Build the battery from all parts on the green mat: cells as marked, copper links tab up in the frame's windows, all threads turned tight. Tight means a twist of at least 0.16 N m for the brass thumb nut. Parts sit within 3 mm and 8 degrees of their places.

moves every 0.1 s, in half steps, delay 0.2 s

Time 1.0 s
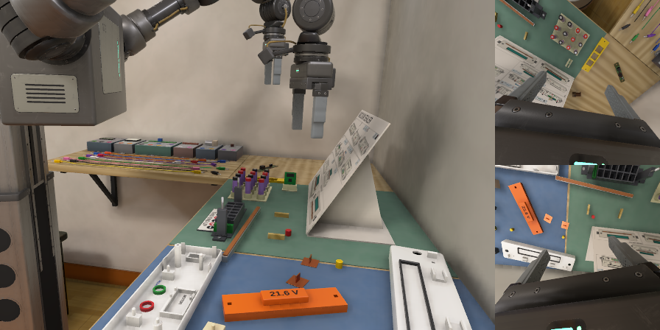C514 R533527418500600500483500599110e498443370 L522504529500600500483500599110e466426557

hold
B500500494
B500500479
R500500498 L500500498 B500500460
B500500446
R500502490 L502498490 B500500443
R498500494 B501500450
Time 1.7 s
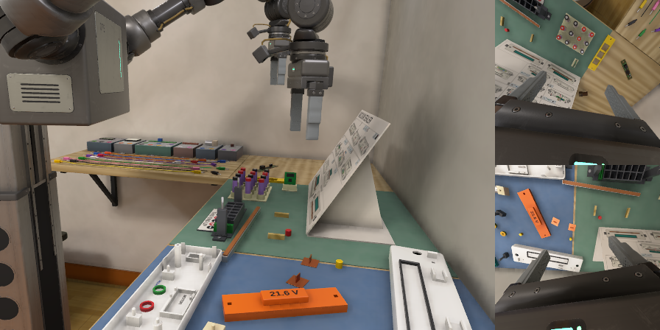C514 R529526408500600500491500600110e493443364 L527504519500600499491501600110e471426553

B501500465
L498500508
R502498510 L498502512
hold
hold
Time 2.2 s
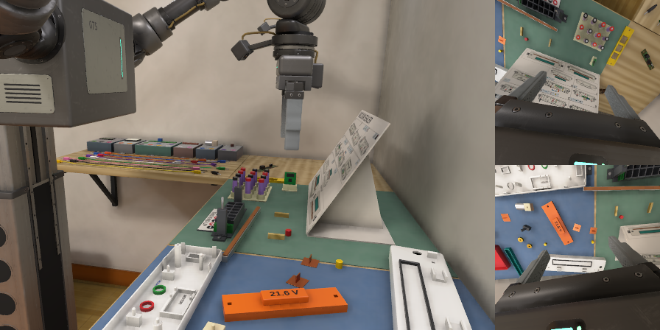C514 R521527389500600500503500600110e477443349 L533504499500600500504500600110e485426539

hold
hold
hold
hold
R500498502500498500500 L500500504500502500500
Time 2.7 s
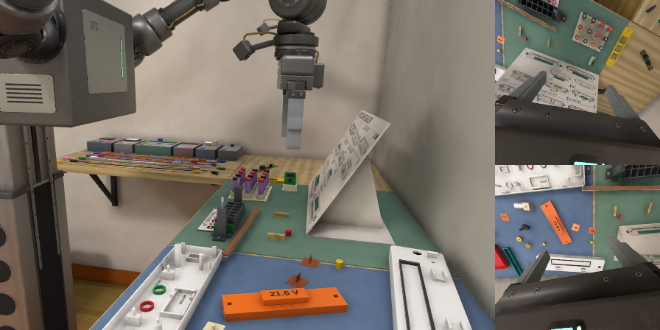C514 R522527390500600500503500600110e478443350 L533504500500600500503500600110e484426540

R504496492500490500500e494488502 L502498506500512500500
R509494478500480500500e490478502 L502494510500528500500
R516494461500462500500e488478498 L505494520500550500500
R520500451500448500500e490488492 L507494530500568500500
R524522445500440500500e497512486 L511498538500580500500
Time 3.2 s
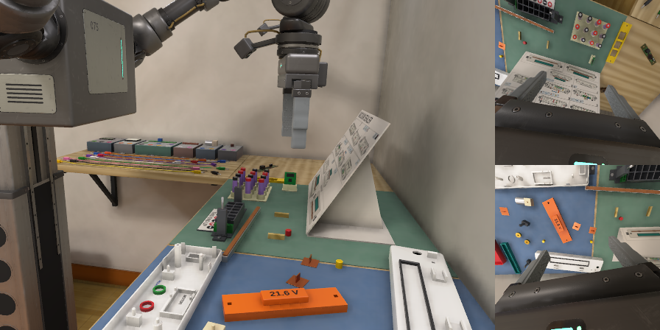C514 R523526387500600500491500600110e476440350 L533503503500600500520500598110e483425541

R524548445500442498500e505532482 L514498539500586500460
R518572459500456498500 L514500539500588500460
R511576476500474500500 L513502537500588500460e495500516
R504564490 L512516540500588500464e503512524
R500544498 L512536542500588500500e511526532
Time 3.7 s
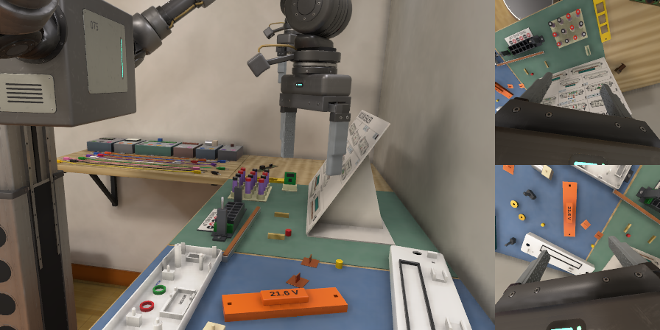C514 R528535377500600500455500589110e477444347 L536503511500600500572500569083e481423542

R500522502498500498500 L510568542500584500500e524546539
L509596536500578500500e532566545
R500502500 L507614528500562500500e536576543
L507620520500546500500e535582537
L504622512500532498500e533586531
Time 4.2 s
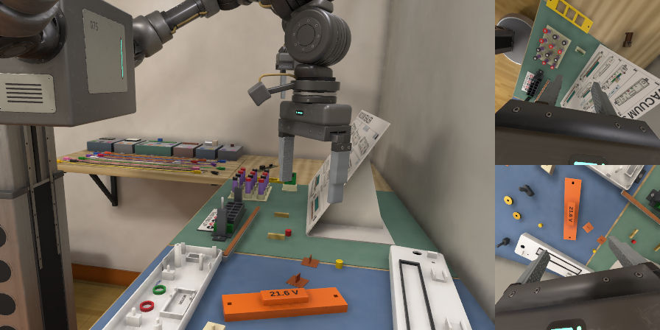C514 R528543376500600500452500588110e479450347 L538517520500600500600500509054e485431550

L502624510500524498500e531588525
L500626506500516498500e531596519
L500624506500512500500
L500618504500508500500
L502606502
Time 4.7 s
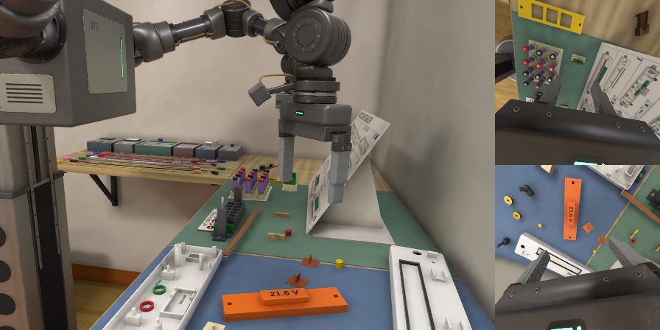C514 R528543376500600500452500588110e479450347 L539546522500600500599500486054e493451556

L500582500
L498558500
L500530500
hold
hold
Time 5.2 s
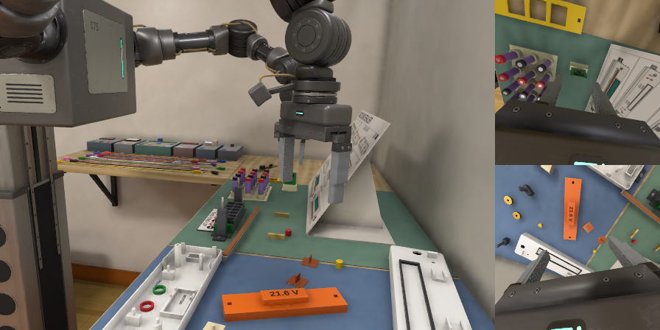C514 R528543376500600500452500588110e479450347 L539567523500600500599500483054e497467556

hold
L502514502500510500500
L504532502500516500500e504530500
L502552502500514500500
L502556502500506500500
L500544500
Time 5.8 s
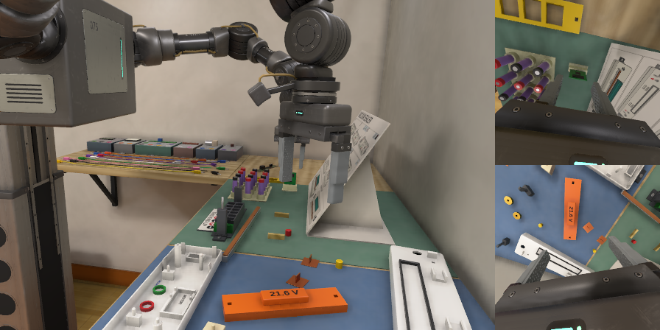C514 R528543376500600500452500588110e479450347 L540571523500600500597500477054e498473556

L500528500500500500478
L500512498
hold
L500502500
hold
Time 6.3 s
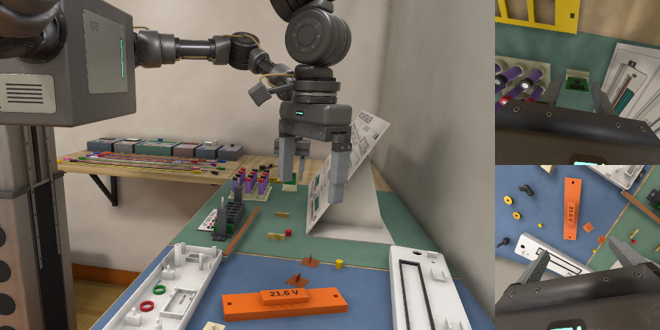C514 R528543376500600500452500588110e479450347 L540579523500600500597500475047e498477555

hold
L500500500500500500494
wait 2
L500484500
L500464498
L496438492
L487426480
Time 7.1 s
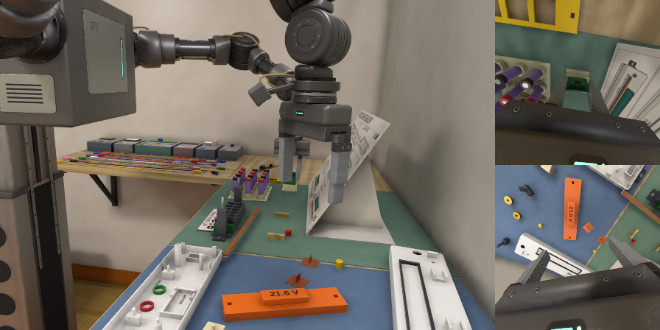C514 R528543376500600500452500588110e479450347 L540578523500600500597500475037e498477555

L472428453
L457442426
L446464404502498500500e508472460
L442480396e512484449
L442492392500498500500e514492443
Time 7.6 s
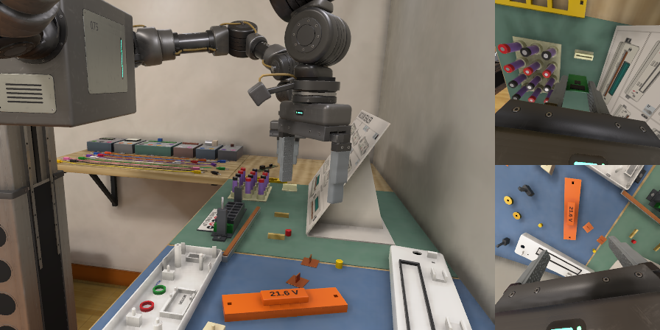C514 R528543376500600500452500588110e479450347 L533562511500600500597500476037e498466553

L440498392498498502500e514500439
L442500394
L442502396500498500500
L442500394500498500500
L440500392500496500500
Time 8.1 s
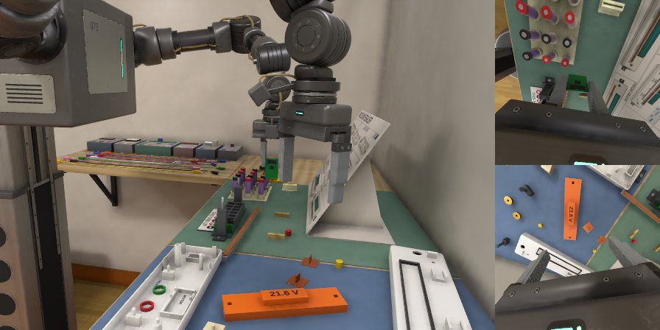C514 R528543376500600500452500588110e479450347 L520561486500600500597500477037e501466537

L440500394
L440500394e498502404
L442500394500498500500
L442500394
L442508396498498500500
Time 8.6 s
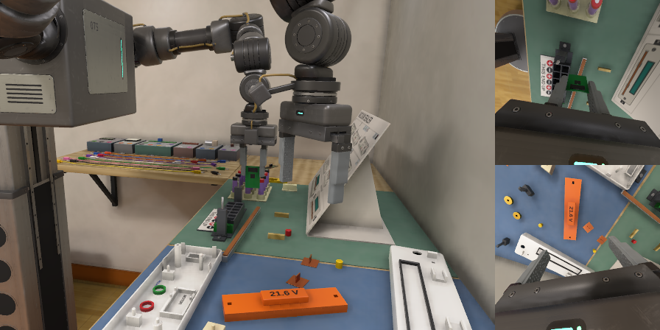C514 R528543376500600500452500588110e479450347 L507561463500600500598500479037e502468521

L442516398498498500500
L448534410
L459548428500498500500
L474552453
L487542478
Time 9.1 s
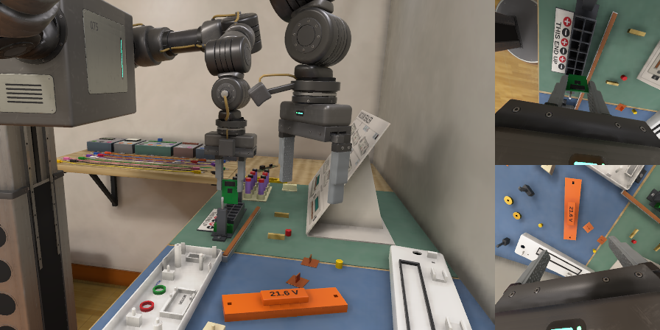C514 R528543376500600500452500588110e479450347 L494565440500600500598500481037e498471497

L496524494
hold
hold
L500500500
hold
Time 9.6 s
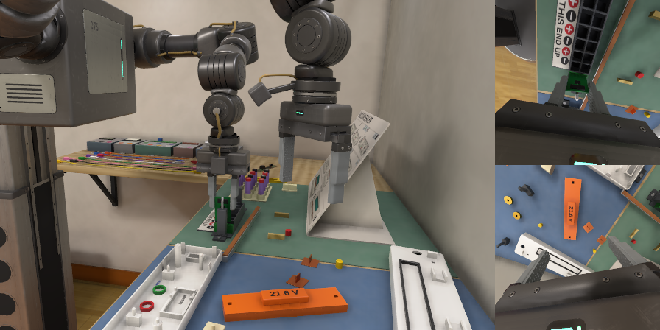C514 R528543376500600500452500588110e479450347 L492573435500600500598500481037e496478490

L502502500498500500500
L504502500494500500500
L504504502492500502500
L502508502
L500514500
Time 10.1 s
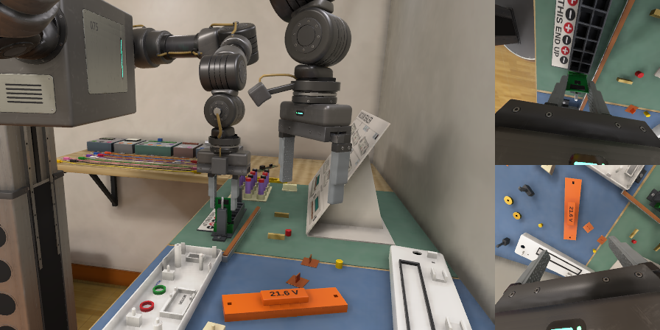C514 R528543376500600500452500588110e479450347 L492573435500600497598500482037e497479492

L500522498e500510494
L498524498
L498526500500500498500
L498528500
hold
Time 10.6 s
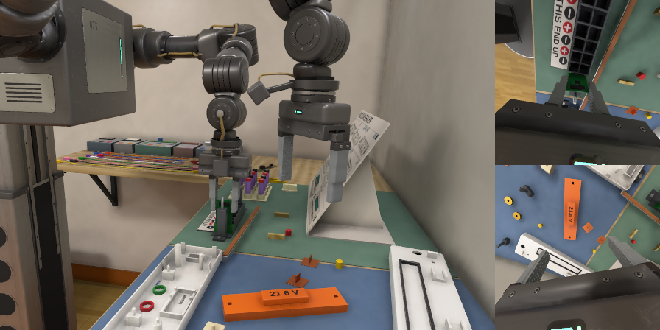C514 R528543376500600499452501588110e479450347 L492574435499600496598500481037e497480492

hold
hold
hold
L500518500
L500508500500502500500
L500500500502508500500
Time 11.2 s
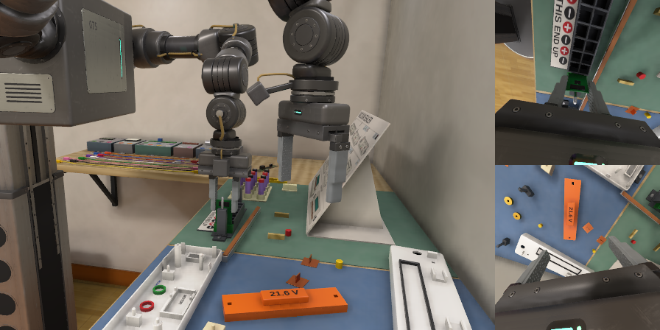C514 R528543376500600499452501588110e479450347 L492574435499600496598500481037e497480492

L500494502502514500500
L498492502
L498492500500506500500
hold
L500500500
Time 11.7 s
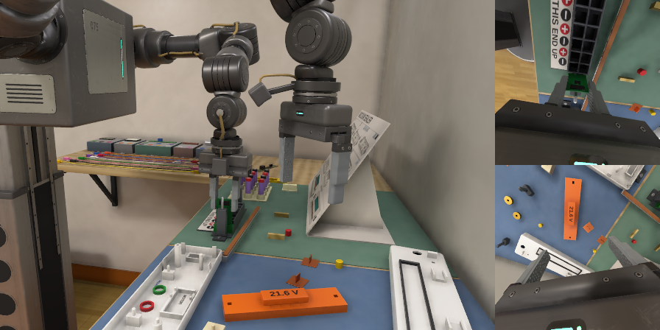C514 R528543376500600500452500588110e479450347 L492573435499600497597501475037e497478492

hold
L500504500
L500508500
L500516502
L500524502
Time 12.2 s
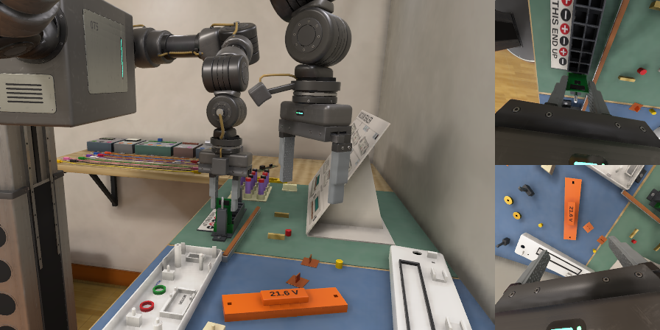C514 R528543376500600500452500588110e479450347 L492574435499600497597501475037e497479492

L500526500
L500524500502500500500
L500516500
hold
hold
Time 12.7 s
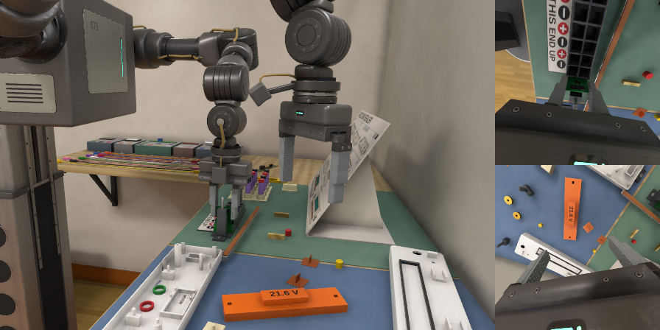C514 R528543376500600500452500588110e479450347 L492579435498600498597501475037e497482492

hold
hold
L500502502500500500510
L500502502500500500507
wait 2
L500500500
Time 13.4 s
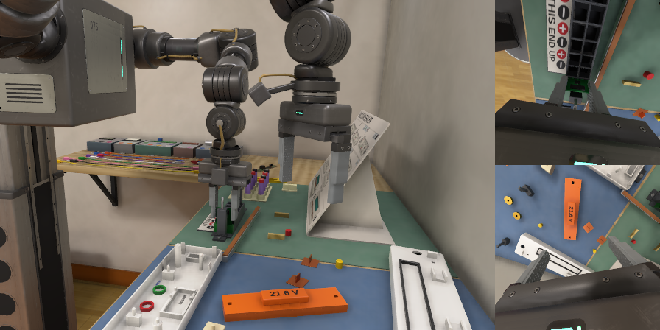C514 R528543376500600500452500588110e479450347 L492579435499600498597500475045e497483491

hold
L500490500
L500476500
L500454504
L500436510502500498500e502448510
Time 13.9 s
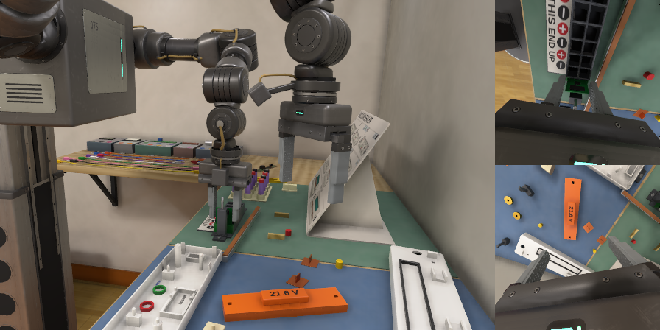C514 R528543376500600500452500588110e479450347 L492578435499600498597501475044e497482491

L501430534e507442530
L503436566504498498500e514444557
L506454596504496500500e519458583
L508470612502496500500
L507486618502496500486
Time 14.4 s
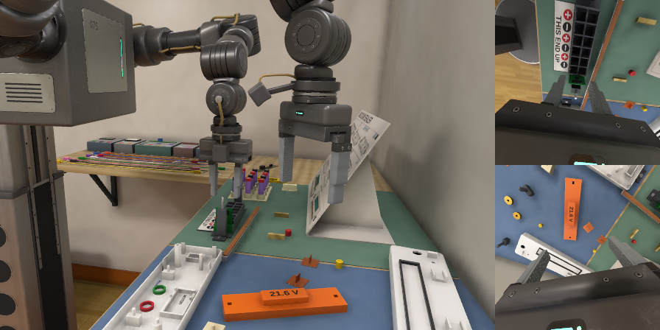C514 R528543376500600500452500588110e479450347 L493564443500600499597499475044e499470501

L505496618500496500500
L505500618502496502500
L507500618500496502500
L507502618500496502500e495496616
L507506618500496500500e489496615
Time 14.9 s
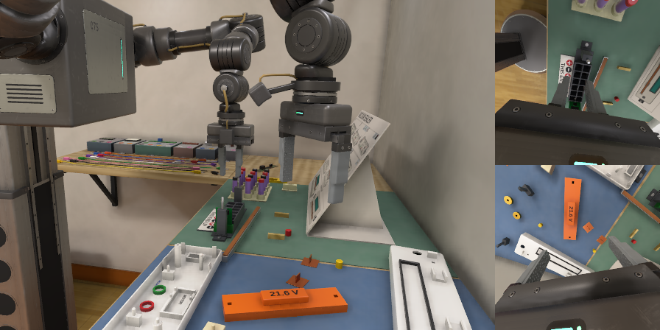C514 R528543376500600500452500588110e479450347 L494562470500600500598500479030e502468528

L506514612502496500500e484502605
L504526602502496500500e482516595
L503534578e485524571
L502536548500498500500
L503528522
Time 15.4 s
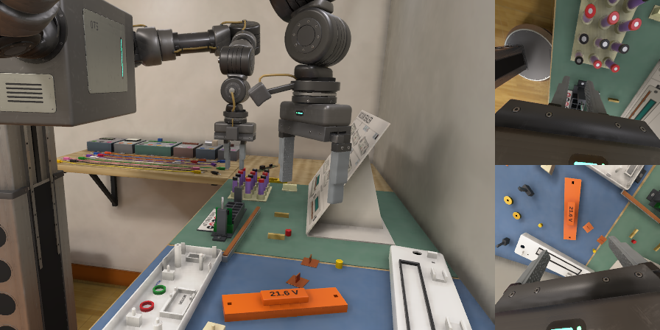C514 R528543376500600500452500588110e479450347 L496565496500600500598500482030e499470552

hold
L500504498
hold
hold
L500510500
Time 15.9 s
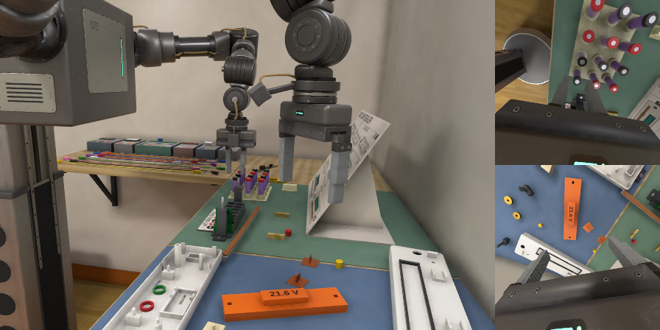C514 R528543376500600500452500588110e479450347 L496570501500600500598500482030e498473555

L500520500
L500528500
L500528500
L500522500
L500514500500500500482
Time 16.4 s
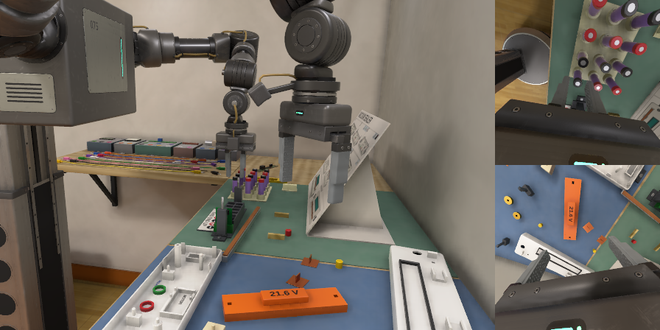C514 R528543376500600500452500588110e479450347 L496573500500600500598500482030e499476554

L500506498
L500504500
L500502500
hold
hold
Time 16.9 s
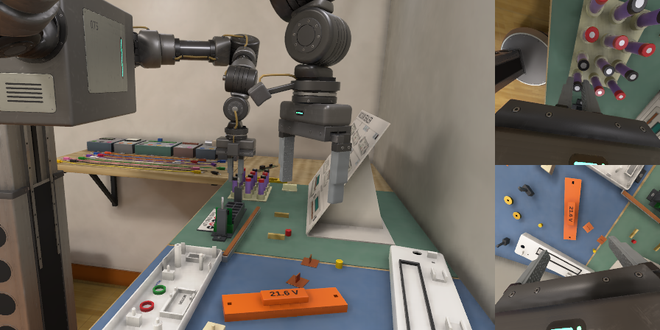C514 R528543376500600500452500588110e479450347 L496576500500600500598500482016e499478554

L500502500500500500495
L500502500500500500504
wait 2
L500484500
L500462498
L497434486
L495420468
L493428434e507440436
L492446404
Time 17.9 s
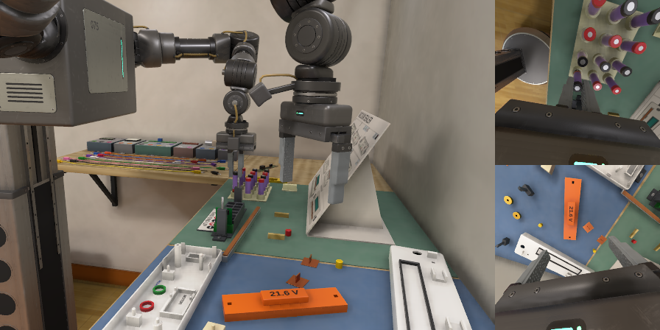C514 R528543376500600500452500588110e479450347 L496570500500600500598500483016e498474554

L489470384
L489484376
L487496374
L487500374
L487504376e493504376
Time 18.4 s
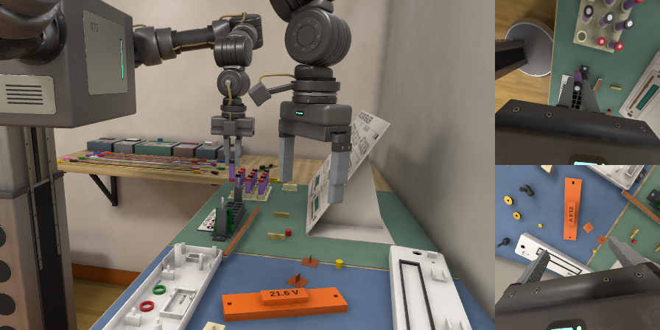C514 R528543376500600500452500588110e479450347 L494558478500600501598500482016e501465533

L489510378
L490524386
L490538402
L493544436
L497540466
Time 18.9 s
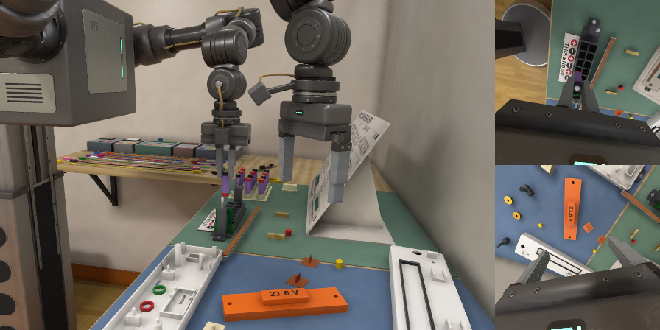C514 R528543376500600500452500588110e479450347 L491561447500600501598501482016e499469500

L500526490
hold
hold
hold
hold
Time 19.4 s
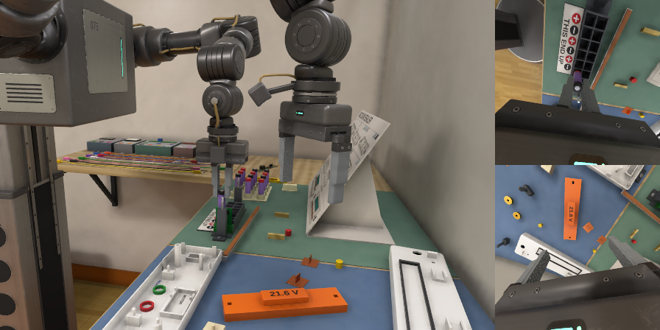C514 R528543376500600500452500588110e479450347 L491568440500600500598500482016e498474495

L500504500
L500510500
L498516500
L498520500
L498526500
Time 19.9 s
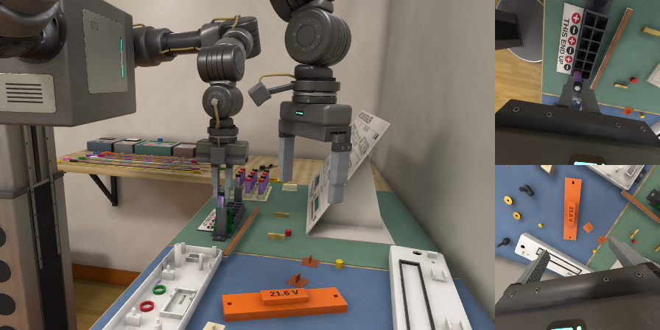C514 R528543376500600500452500588110e479450347 L491569440500600500598500482016e498475495

L500532500
L500528502
L500520500
L500508500
hold
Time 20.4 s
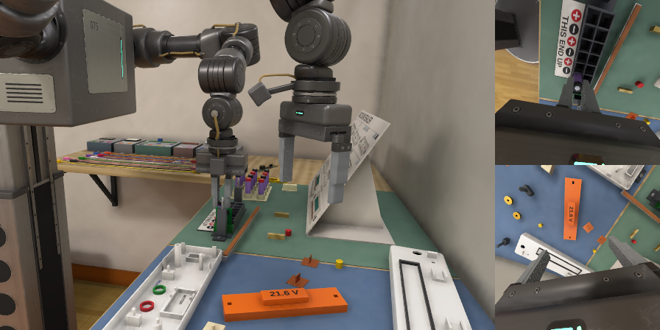C514 R528543376500600500452500588110e479450347 L491575440500600500598500482016e498480494

hold
L500500500500500500510
L500500500500500500505
hold
hold
hold
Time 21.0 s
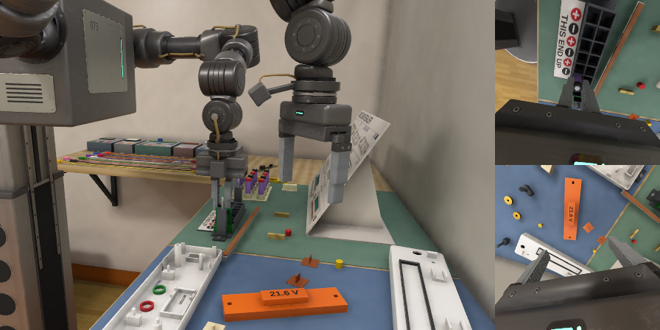C514 R528543376500600500452500588110e479450347 L491576440500600500598500482016e498480494

hold
L500492502
L500476502
L502454512500504500500e503458514
L507438530500510500500
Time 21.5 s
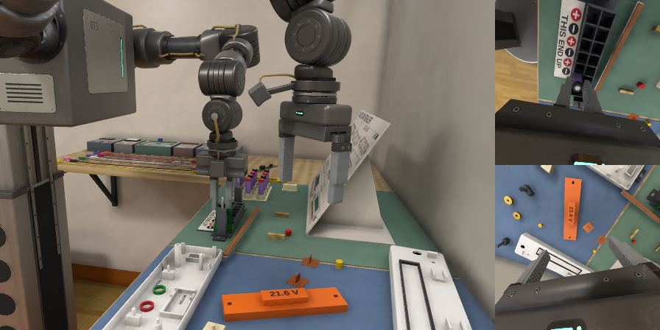C514 R528543376500600500452500588110e479450347 L491575440500600500598500482021e498480494

L514440557500518500500
L523454587500528500500
L528472605500534500509
L533486615500538500500
L531496615502538502500e508478610
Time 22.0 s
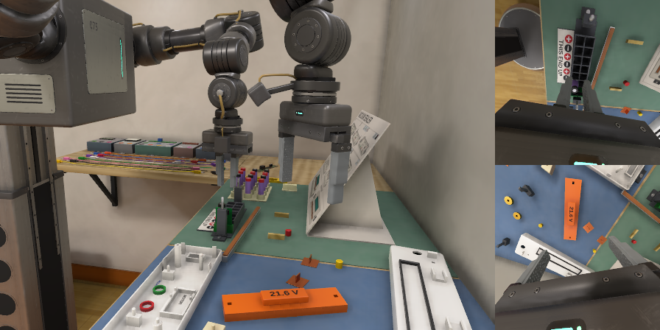C514 R528543376500600500452500588110e479450347 L494563455501600500594499466025e501468510

L531500617502538502500e502482610
L529498615502538500500e496484608
L529500615500536500500e490488608
L531502615500536500500e484488607
L531504615500538500500
